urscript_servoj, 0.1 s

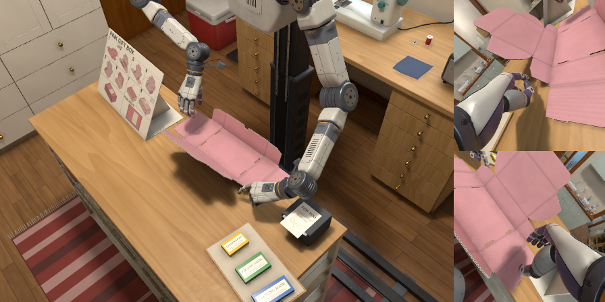R joints 55 36 -110 119 4 -63 83, 366 -48 947, 0 0 -100, 88 48 0, 56, tips 15 11 125, 21 82 126, 4 82 125, -13 83 122, -28 84 109. L joints -1 31 9 66 88 -67 -93, 442 391 862, 15 -21 -97, -59 77 -26, 0, tips 33 -78 94, 29 -110 122, 5 -40 64, -10 -38 59, -22 -37 55. Torso joints 920. Base. Camera 955 1000 2092, -36 -53 -77, -77 63 -7
servoj([0.9557, 0.6367, -1.9224, 2.0854, 0.0663, -1.0991, 1.4453]) # right
rq_move(106) # right
set_thumb([0.015, 0.011, 0.125]) # right
set_index([0.021, 0.082, 0.126]) # right
set_middle([0.004, 0.082, 0.125]) # right
set_ring([-0.013, 0.083, 0.122]) # right
set_little([-0.028, 0.084, 0.109]) # right
servoj([-0.0142, 0.5448, 0.1635, 1.1458, 1.5287, -1.1774, -1.6295]) # left
rq_move(255) # left
set_thumb([0.033, -0.078, 0.094]) # left
set_index([0.029, -0.110, 0.122]) # left
set_middle([0.005, -0.040, 0.064]) # left
set_ring([-0.010, -0.038, 0.059]) # left
set_little([-0.022, -0.037, 0.055]) # left
set_torso([0.920])
set_base([0.000, 0.000, 0.0000])

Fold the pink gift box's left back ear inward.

servoj([1.0207, 0.5929, -1.9754, 2.0600, 0.1126, -0.9887, 1.3491]) # right
set_thumb([0.015, 0.011, 0.124]) # right
set_ring([-0.013, 0.082, 0.122]) # right
set_little([-0.028, 0.085, 0.109]) # right
servoj([-0.1192, 0.5001, 0.2073, 1.2686, 1.4855, -1.0456, -1.5124]) # left
set_thumb([0.033, -0.077, 0.094]) # left
set_index([0.029, -0.109, 0.122]) # left
set_middle([0.006, -0.040, 0.064]) # left
set_base([0.000, 0.000, -0.0001])
